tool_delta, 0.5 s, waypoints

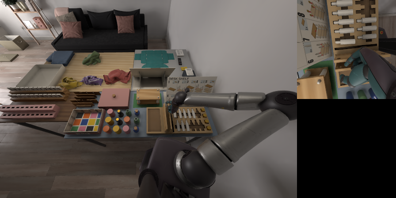R 158 699 387, -50 68 54, 55 73 -41, 15, tips 15 26 124, 15 68 126, 7 43 74, -10 40 66, -21 39 59. Camera 868, 0 84 54, 100 0 0

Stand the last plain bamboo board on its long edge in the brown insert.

R437446549549552526499t500500500i500500500m500500500r500500500l500500500
